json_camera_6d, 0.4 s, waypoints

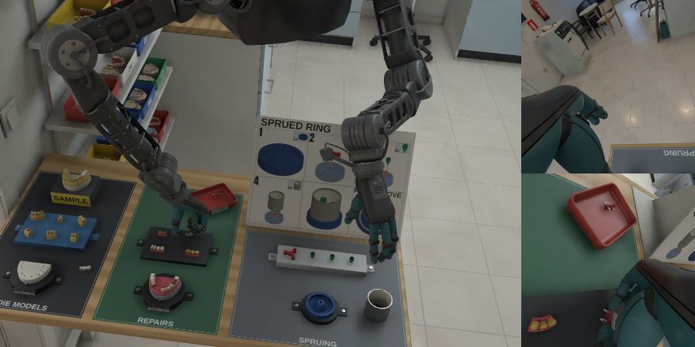R -187 167 1556, -10 96 27, 73 -12 67, 10, tips 18 29 106, 18 63 107, 6 44 68, -10 41 60. L 214 135 1257, -11 78 62, -39 -61 69, 96, tips 15 12 123, 21 -106 124, 4 -106 125, -13 -107 122. Camera 2053, 6 -77 -63
{"right": {"position": [-0.187, 0.167, 1.556], "rotation": [-0.676, -0.266, 0.687, 0.730, -0.119, 0.673], "gripper": 0.010, "thumb": [0.018, 0.029, 0.106], "index": [0.018, 0.063, 0.107], "middle": [0.006, 0.044, 0.068], "ring": [-0.010, 0.041, 0.060]}, "left": {"position": [0.214, 0.135, 1.257], "rotation": [-0.913, 0.163, -0.375, -0.393, -0.605, 0.692], "gripper": 0.096, "thumb": [0.015, 0.012, 0.123], "index": [0.021, -0.106, 0.124], "middle": [0.004, -0.106, 0.125], "ring": [-0.013, -0.107, 0.122]}}

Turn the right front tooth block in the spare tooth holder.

{"right": {"position": [-0.185, 0.166, 1.558], "rotation": [-0.583, -0.204, 0.786, 0.808, -0.048, 0.587], "gripper": 0.008, "thumb": [0.018, 0.030, 0.106], "index": [0.018, 0.061, 0.107], "middle": [0.006, 0.044, 0.068], "ring": [-0.010, 0.041, 0.061]}, "left": {"position": [0.214, 0.135, 1.257], "rotation": [-0.912, 0.164, -0.376, -0.394, -0.605, 0.692], "gripper": 0.096, "thumb": [0.015, 0.012, 0.123], "index": [0.021, -0.106, 0.124], "middle": [0.004, -0.106, 0.125], "ring": [-0.013, -0.107, 0.122]}}
